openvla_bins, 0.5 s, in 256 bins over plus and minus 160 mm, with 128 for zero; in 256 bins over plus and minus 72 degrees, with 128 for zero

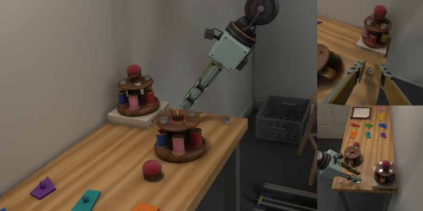R 94 -18 1085, -53 71 47, 27 -39 88, 35. Camera 487, -9 -91 -39

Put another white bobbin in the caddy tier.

131 138 136 128 128 129 51
